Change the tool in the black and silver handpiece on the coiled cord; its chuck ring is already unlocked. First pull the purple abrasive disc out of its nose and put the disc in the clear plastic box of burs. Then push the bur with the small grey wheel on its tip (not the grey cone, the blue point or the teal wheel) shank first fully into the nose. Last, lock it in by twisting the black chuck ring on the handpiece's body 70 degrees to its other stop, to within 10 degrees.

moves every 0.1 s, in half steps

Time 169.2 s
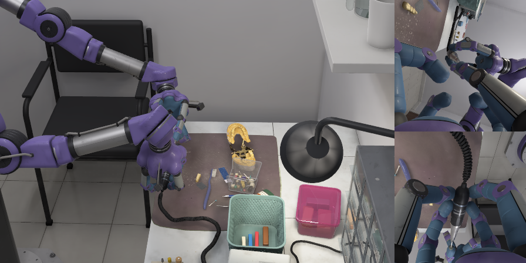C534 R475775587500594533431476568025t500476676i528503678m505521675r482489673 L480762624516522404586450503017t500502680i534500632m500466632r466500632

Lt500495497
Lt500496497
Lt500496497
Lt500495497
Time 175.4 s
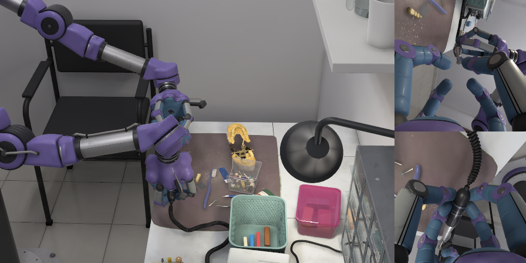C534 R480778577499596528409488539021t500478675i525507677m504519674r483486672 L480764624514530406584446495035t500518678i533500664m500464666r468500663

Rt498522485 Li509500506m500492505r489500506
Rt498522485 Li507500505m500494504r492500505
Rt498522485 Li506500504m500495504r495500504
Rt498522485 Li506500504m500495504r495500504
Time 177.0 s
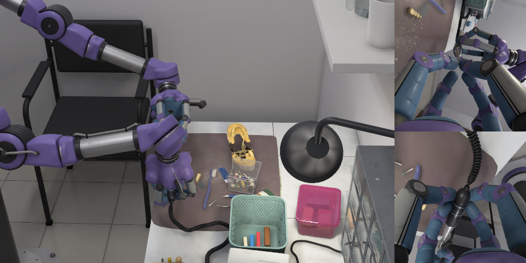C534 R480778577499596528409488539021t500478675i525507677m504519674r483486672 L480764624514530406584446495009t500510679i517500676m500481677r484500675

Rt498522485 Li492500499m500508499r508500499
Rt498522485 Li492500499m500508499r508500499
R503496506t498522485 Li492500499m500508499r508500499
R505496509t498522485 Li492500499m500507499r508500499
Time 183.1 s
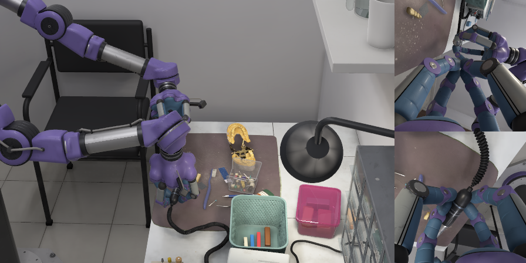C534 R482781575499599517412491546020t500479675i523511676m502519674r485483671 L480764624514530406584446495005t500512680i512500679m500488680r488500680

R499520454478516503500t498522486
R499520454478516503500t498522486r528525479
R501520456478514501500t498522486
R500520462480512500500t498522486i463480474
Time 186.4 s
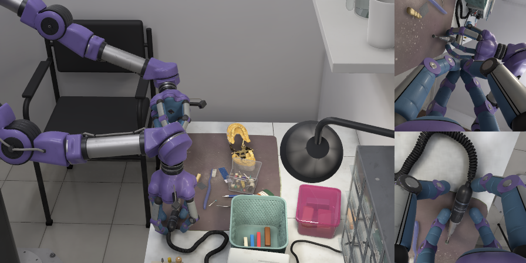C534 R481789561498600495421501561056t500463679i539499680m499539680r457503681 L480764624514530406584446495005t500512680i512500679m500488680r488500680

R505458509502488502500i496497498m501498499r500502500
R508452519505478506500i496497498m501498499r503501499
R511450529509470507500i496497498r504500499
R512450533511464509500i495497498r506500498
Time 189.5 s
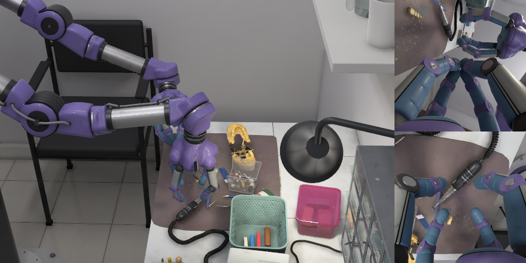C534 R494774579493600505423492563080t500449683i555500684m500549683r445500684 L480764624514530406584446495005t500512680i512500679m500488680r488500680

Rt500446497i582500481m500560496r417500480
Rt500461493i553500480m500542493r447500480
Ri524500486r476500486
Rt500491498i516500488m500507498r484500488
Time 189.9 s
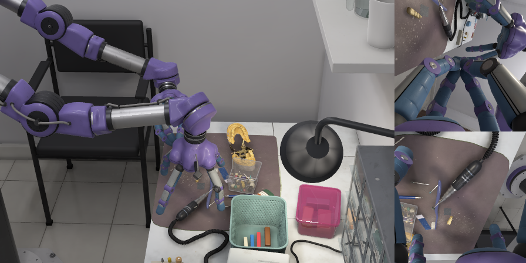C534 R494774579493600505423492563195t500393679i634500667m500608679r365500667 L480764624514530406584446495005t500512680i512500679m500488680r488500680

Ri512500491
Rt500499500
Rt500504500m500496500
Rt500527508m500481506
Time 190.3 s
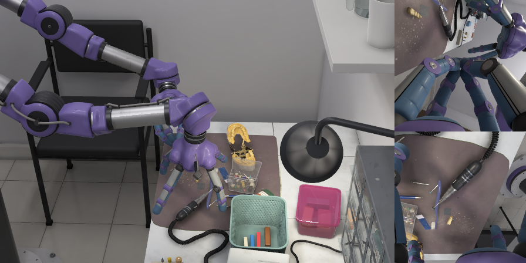C534 R494774579493600505423492563195t500391679i646500658m500609679r355500658 L480764624514530406584446495005t500512680i512500679m500488680r488500680

Rt500530508m500481505r499500499
Rt500530506m500481504
Rm500481503
Rt500510500m500481502
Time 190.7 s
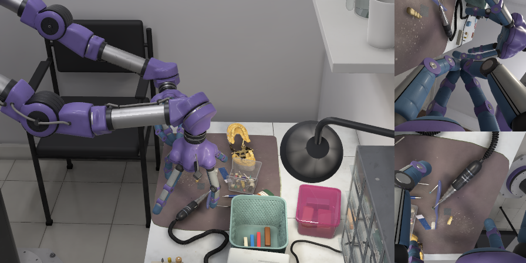C534 R494774579493600505423492563140t500426687i646500658m500585685r354500657 L480764624514530406584446495005t500512680i512500679m500488680r488500680

Rt500508499m500481501
Rt500508498m500483500
Rt500510497m500486499
Rt500511496m500490498
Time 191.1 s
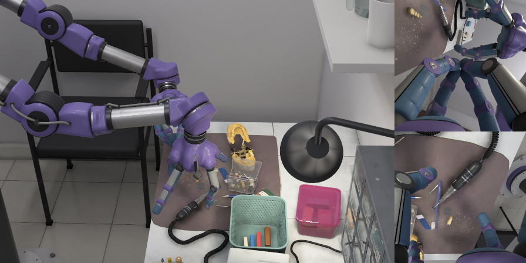C534 R494774579493600505423492563107t500437685i646500658m500563685r354500657 L480764624514530406584446495005t500512680i512500679m500488680r488500680

Rt500512495m500493498
Rt500512495m500494498
Rm500494498
Rt500516498m500475495 L502498504t500490499i503500488m500497487r497500487
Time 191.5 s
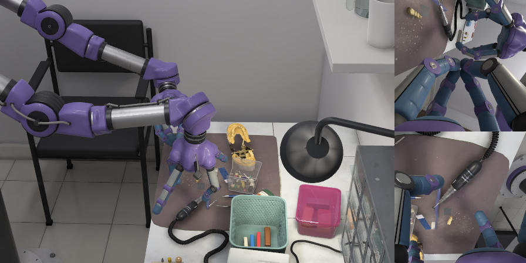C534 R494774579493600505423492563084t500451679i646500658m500555683r354500657 L480764624514530406584446495005t500512680i512500679m500488680r488500680

R500504500 L512496515500498498500t500489499i516500465m500485464r484500464
R500508500500498500500t500513500m500487497 L522494536501494494500i522500456m500478455r478500455
R500512500t500505500m500493499 L535492558503492492500
R500514500502498502500t500501500m500497499 L541488576505490489500t500497499i512500486
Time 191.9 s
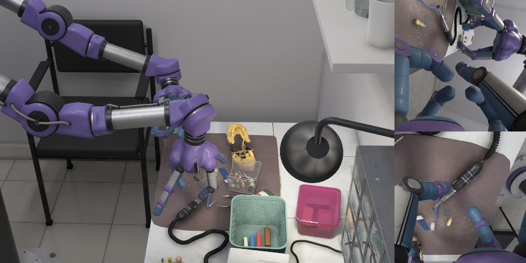C534 R494776579493600505422492563048t500467679i646500658m500534679r354500657 L485763631518530407582443498011t500502679i529500636m500471636r471500636

R500518500t500506497i498500502m500487495r504500503 L548480587505488487500t500499500i505500496
R500518500t500503499i500501500m500497499r501500500 L543482592505488487500m500498499r498500499
R500518500500498500500t500507497i497500502m500491496r504500503 L545476593506488485500
R500516500t500498502i501500499m500505503r497500498 L541478594506488485500
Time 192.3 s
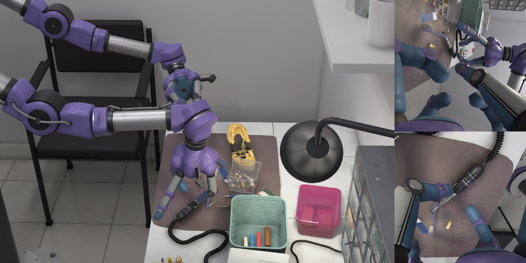C534 R494779579492600506422490562036t500471677i644500659m500527676r357500659 L495758650529532410576435502015t500501679i534500632m500466632r466500632

R500512500i503500497r498500499 L535476595506488485500
Ri503500497r498500498 L531474595506488485500
R500502500500500500500i504500496 L529474591509488487500
R500500500 L521476580507490489500
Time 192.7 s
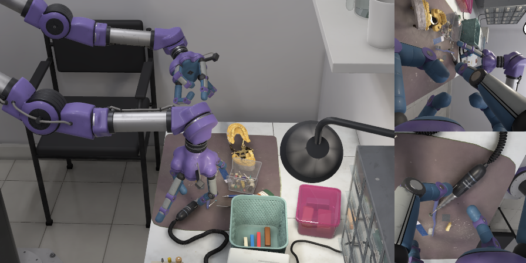C534 R494781579492599506422490561043t500469679i642500661m500531679r355500658 L503753671540533415569427504015t500501679i534500632m500466632r466500632

L515480557505494491500
L508488535503496494500
hold
L500500504
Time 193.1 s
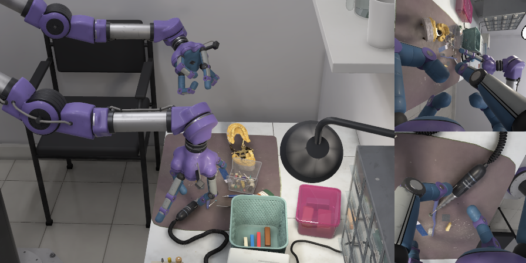C534 R494781579492599506422490561043t500468679i642500661m500531679r354500657 L505750679545533417565424504015t500501679i534500632m500466632r466500632

hold
hold
R500508500500500502500
R500516500
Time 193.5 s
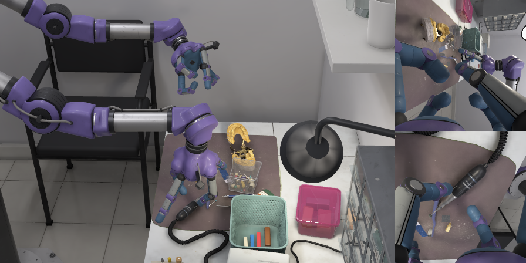C534 R494782579491599506422489561043t500468679i642500661m500531679r354500657 L505750679545533417565424505015t500501679i534500632m500466632r466500632

R500528500502500502500
R500534500504500504500
R502534498
R502528500
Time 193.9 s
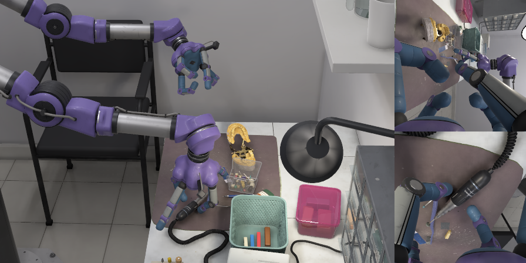C534 R494789579489599508422486561043t500468679i642500661m500531679r354500657 L505750679545533417565424505015t500501679i534500632m500466632r466500632

R500520500500500500500 L500500500
R500510500
hold
Rt500497501
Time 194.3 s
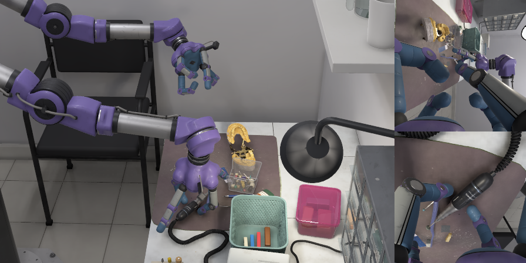C534 R495790578489599508422487561041t500471678i642500661m500531679r354500657 L505750679545533417565424505015t500501679i534500632m500466632r466500632

hold
Rt500496501
R498506502t500502502i504500497m500494500
Rt500502501
Rt500503501m500494500
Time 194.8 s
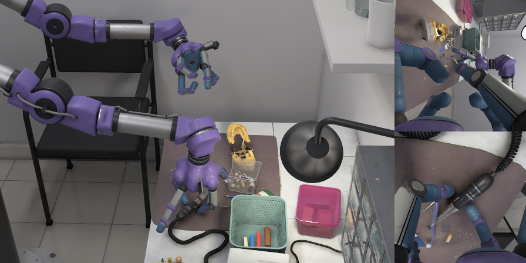C534 R495790578490599508422487561035t500473679i645500659m500527679r354500657 L505750679545533417565424505015t500501679i534500632m500466632r466500632

Rt500504500m500494499
Rt500504500m500494499
Rt500504501m500494500
Rt500504501m501500500
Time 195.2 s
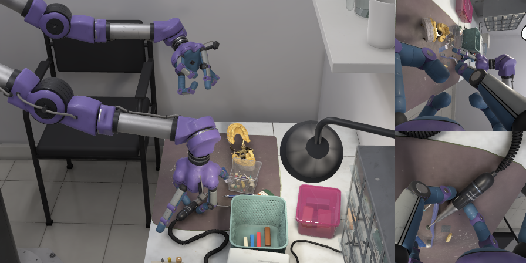C534 R495790579490599508422487561025t500478678i646500658m500522679r354500657 L505750679545533417565424505015t500501679i534500632m500466632r466500632

Rt500504501m500501500
Rt500500499m500497499
Rt500510493i496500503m500479489r502500502
Rt500521486i493500506m500464476r505500504
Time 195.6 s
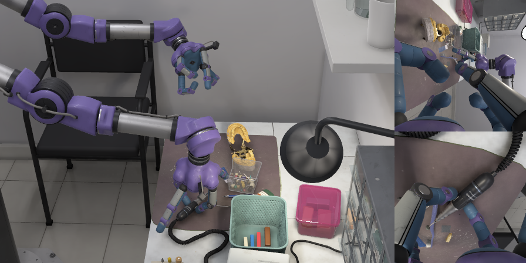C534 R495791579489599508422487561021t500480678i645500658m500520679r355500658 L505750679545533417565424505015t500501679i534500632m500466632r466500632

Rt500529481i492500506m500457467r508500506
Rt500528481i492500506r508500506
Ri492500506m500459468r508500506
Ri492500505r508500505
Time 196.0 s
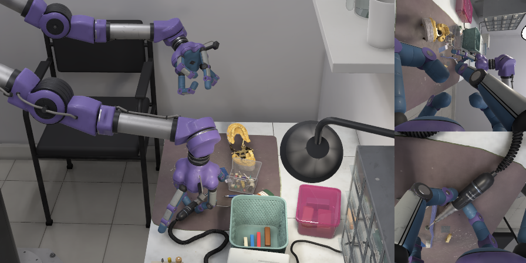C534 R495791579489599508422487561018t500481677i635500666m500519678r364500664 L505750679545533417565424505015t500501679i534500632m500466632r466500632

Ri492500505r508500505
Ri492500505r508500505
Ri492500505
R498500500498500498500i491500505r506500504
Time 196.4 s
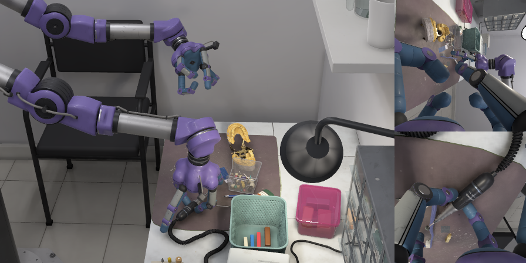C534 R495791579489599508422486561018t500481677i625500672m500519678r373500670 L505750679545533417565424505015t500501679i534500632m500466632r466500632

R498496500495500494500i491500504r506500504
R496490500491498489500i493500503r506500504
R496486500488498483500r507500504
R492486501483498478500r507500503
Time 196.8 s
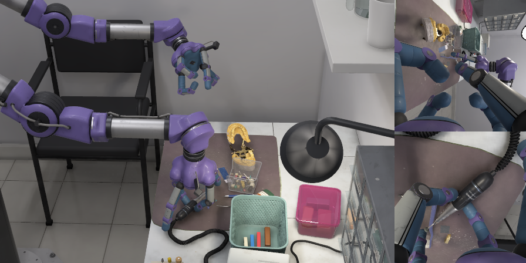C534 R494789579497600502421496561018t500481677i617500676m500519678r380500675 L505750679545533417565424505015t500501679i534500632m500466632r466500632

R490488499481496474500
R486490502479494472500
R484494498478492470500
R481498496478490470500
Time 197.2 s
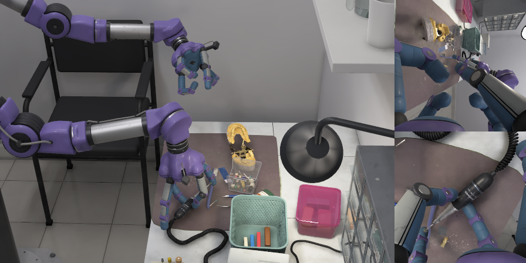C534 R492787578518598488420522556018t500481677i616500677m499519678r385500677 L505750679545533417565424505015t500501679i534500632m500466632r466500632

R481500496480490470500
R484500498480492470500
R483500496480492470500
R485498496480492470500
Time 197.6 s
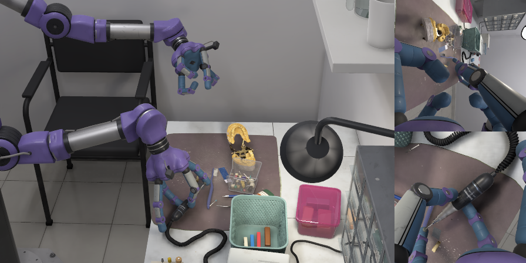C534 R489787577540589476424546546018t500481677i616500677m499519678r385500677 L505750679545533417565424505015t500501679i534500632m500466632r466500632

R488500497483494472500
R492500499485496478500
R494500499490498483500
R496498500495500491500
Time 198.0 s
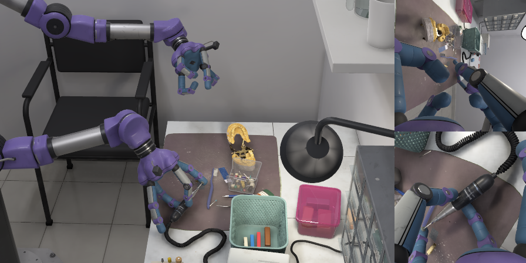C534 R488787576555578469432563538018t500481677i616500677m498519678r385500677 L505750679545533417565424505015t500501679i534500632m500466632r466500632

R498500500498500496500m503459468
hold
hold
R500498500500500504500
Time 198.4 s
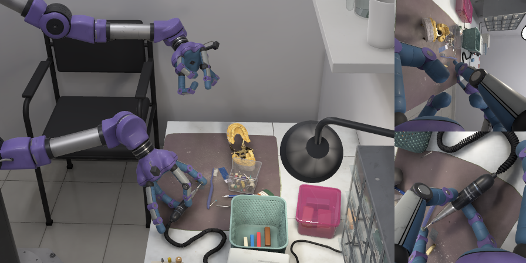C534 R488787576556577469433564537018t500481677i616500677m498519678r385500677 L505750679545533417565424505015t500501679i534500632m500466632r466500632

R500500500505500509500
R504502498510500517500
R504504498513500523500
R504506498513500527500
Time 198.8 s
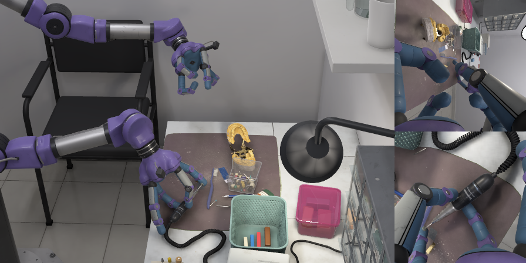C534 R488788576547584474426554541018t500481677i616500677m499519678r385500677 L505750679545533417565424505015t500501679i534500632m500466632r466500632

R504506498513500527500
R504504498510500521500
R502502498508500515500
hold
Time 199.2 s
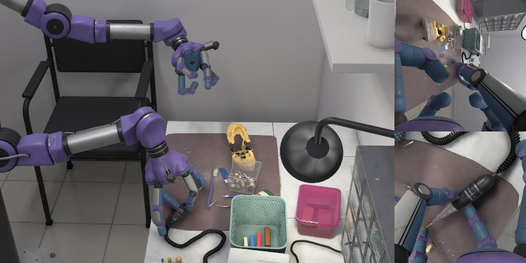C534 R488789576534592480419539544018t500482677i616499677m499519678r385500677 L505750679545533417565424505015t500501679i534500632m500466632r466500632

R500500500502502502500
hold
hold
R500502500m501459469r499500500
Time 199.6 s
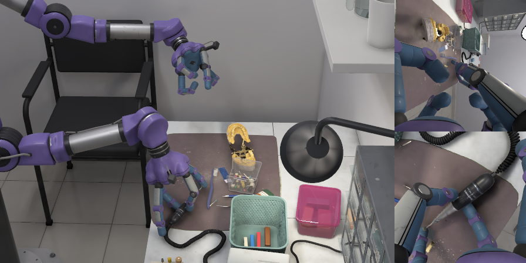C534 R488789576533593481419538545018t500481677i616499677m499519678r385500677 L505750679545533417565424505015t500501679i534500632m500466632r466500632

Rt500518488i507501497m501470479r492500496
Rt500501497i517501491m501492493r483500491
R500498500502500500500t500489501i523501486m501509500r477500486
Rt500488502i519500487m501513501r482500488
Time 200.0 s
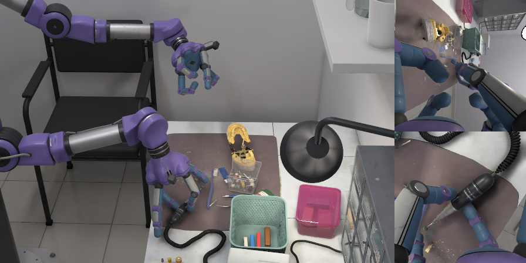C534 R488790576533593481419538545028t500475677i635500666m499523677r366500666 L505750679545533417565424505015t500501679i534500632m500466632r466500632

Rt500488503i514500489m501513503r487500490
Rt500496502i509500493m501507502r491500493
Rm501505502
Rt500502500m500505502
Rm500506502
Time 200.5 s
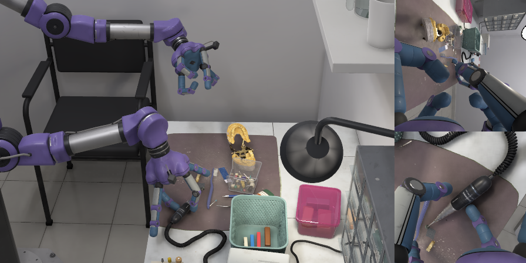C534 R488789576533593482419538545040t500469679i646500657m500528678r354500657 L505750679545533417565424505015t500501679i534500632m500466632r466500632

hold
Rm500507503
hold
Rm501507503
R500504500502500504500m501508503
R500504502505502509500
R502502502508502517500m500508503
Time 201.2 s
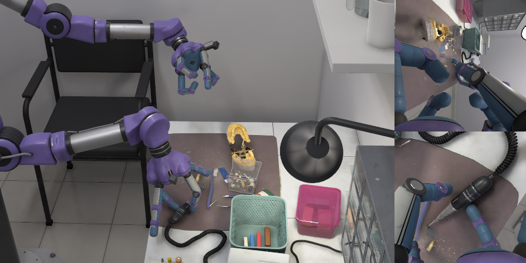C534 R488789576530594483418534546040t500469679i646500657m501529678r354500657 L505750679545533417565424505015t500501679i534500632m500466632r466500632

R504502502513502523500
R506502499515502526500m499508503
R506502499518502530500
R506502499518502530500
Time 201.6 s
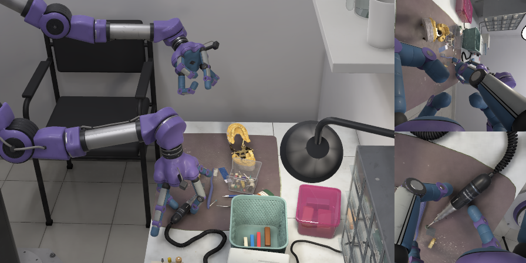C534 R488790576511599493414513550045t500469679i646500657m500534680r354500657 L505750679545533417565424505015t500501679i534500632m500466632r466500632

R506504497518502530500
R506504497517500528500m500501501
R506502497515500524500m500497499
R504502498510500519500m500494498
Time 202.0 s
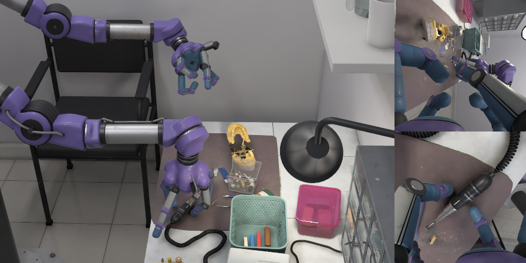C534 R489790576491599505414489551047t500470679i646500657m500536681r354500657 L505750679545533417565424505015t500501679i534500632m500466632r466500632

R500506500508500513500t500499500
hold
Rm500498499
hold
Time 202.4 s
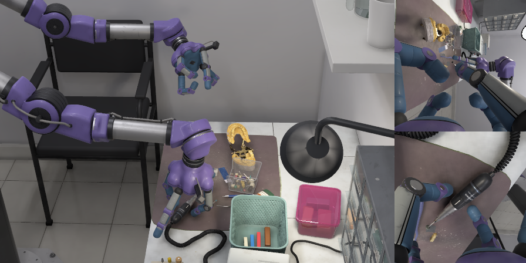C534 R489790576485599509415483550042t500470678i646500657m500532679r354500657 L505750679545533417565424505015t500501679i534500632m500466632r466500632

hold
Rt500503501m500495500
hold
Rt500504500m500495500
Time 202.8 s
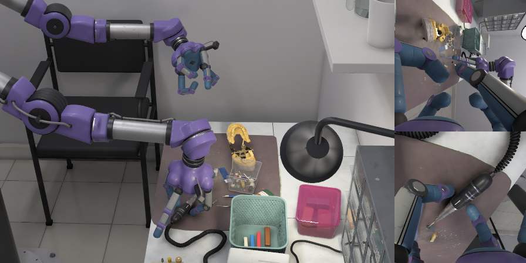C534 R489790576486599508415483550035t500473679i646500657m500527679r354500657 L505750679545533417565424505015t500501679i534500632m500466632r466500632

Rt500504500m500495500
Rt500504501m500495500
Rt500503501m500495500
Rt500504501m500494500
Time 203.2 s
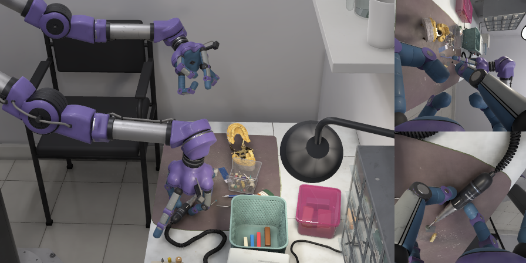C534 R489790576485599509415483550024t500479679i646500657m500522679r354500657 L505750679545533417565424505015t500501679i534500632m500466632r466500632

Rt500504500m500494500
Rt500501500m500498499
Rt500511493i498500502m500482489r504500503
Rt500522485i494500505m500467476r507500506
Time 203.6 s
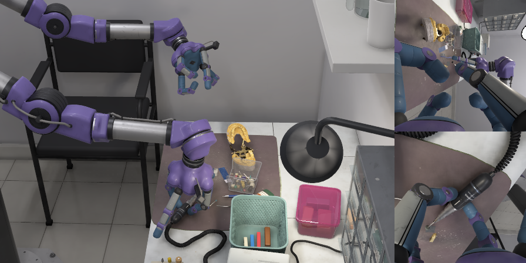C534 R489790576485599509415483550020t500481678i645500658m500520679r356500659 L505750679545533417565424505015t500501679i534500632m500466632r466500632

Rt500529479i492500507m500457466r508500506
Rt500528481i492500506m500458468r508500506
Ri492500506m500459468r508500506
Ri492500506r508500505
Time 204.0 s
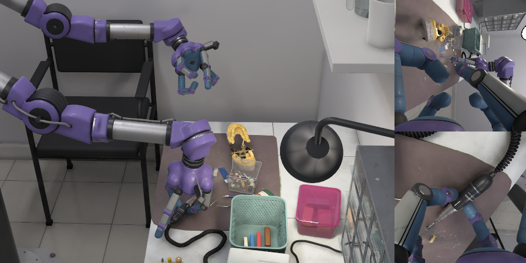C534 R489791576485598509415483550018t500482677i635500666m500519678r366500667 L505750679545533417565424505015t500501679i534500632m500466632r466500632

Ri492500505r508500505
Ri492500505r508500505
R500502500498500498500i493500504r508500505
R498500500495500494500i492500504r509500505
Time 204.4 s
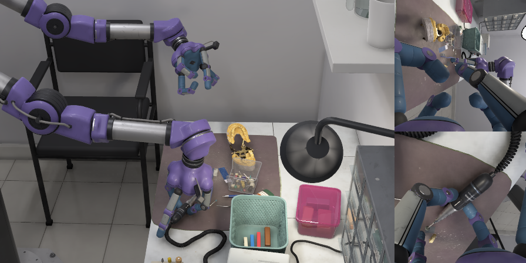C534 R489791576486599508415484550018t500482677i626500672m500519678r376500673 L505750679545533417565424505015t500501679i534500632m500466632r466500632

R498498500493500489500i493500504r509500504
R496496500490500481500i494500503r507500503
R494494501485500476500i495500502
R492492501483498472500
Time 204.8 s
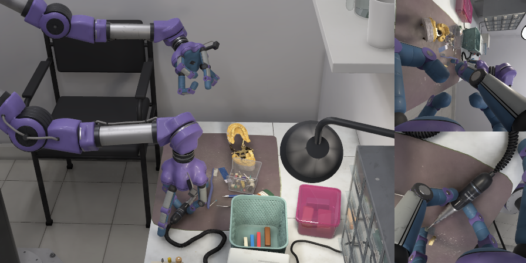C534 R488790576501600499414501551018t500482677i618500676m500519678r384500676 L505750679545533417565424505015t500501679i534500632m500466632r466500632

R494492503482498468500i497500501r501500501
R494494501482498468500
R492496501482500468500
R492494501482500468500
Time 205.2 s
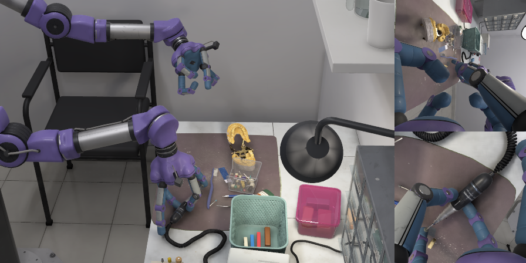C534 R488789576524596486417528548018t500482677i616500677m500519678r384500677 L505750679545533417565424505015t500501679i534500632m500466632r466500632

R492494501480498468500
R494494499480498468500
R494496499482498468500
R494496501482498468500
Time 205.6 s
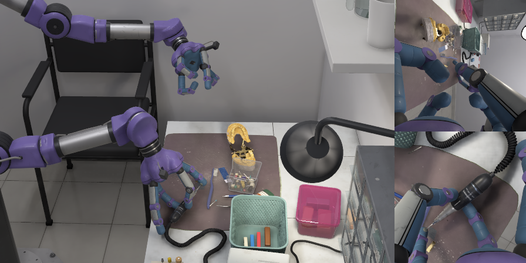C534 R487787575546585474426553541018t500482677i616500677m499519678r384500677 L505750679545533417565424505015t500501679i534500632m500466632r466500632

R494496501482500468500
R494494503482500470500
R496494500485500476500
R496494502488500483500m505460469
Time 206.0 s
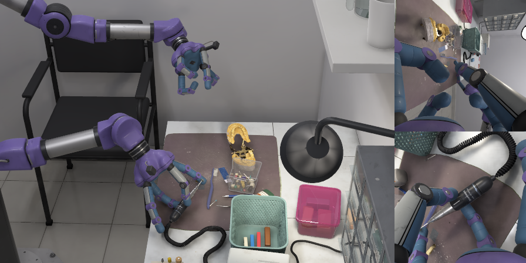C534 R487786575561571466438570535018t500481678i616500677m496518677r384500677 L505750679545533417565424505015t500501679i534500632m500466632r466500632

R498494500493500489500
hold
R500498500498500498500
Rt500529480m507461471
